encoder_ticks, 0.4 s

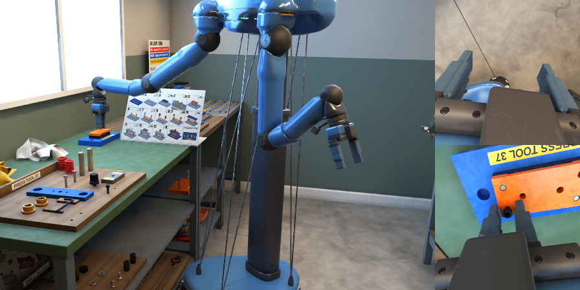R joints 61 49 44 0 -93 168, 380 -755 920, 0 0 -100, 75 66 0, 23. L joints 95 -7 140 0 -110 0, 50 554 998, -4 39 -92, 100 9 0, 94. Torso joints 712. Base. Camera 1171 1346 1376, -58 -78 -24, -81 59 2
2741,2602,2550,2047,994,3961,23,3130,1973,3642,2047,794,2045,94,712,0,0,2048

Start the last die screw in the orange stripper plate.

2740,2598,2578,2047,972,3961,23,3130,1974,3641,2047,795,2045,94,712,0,0,2048
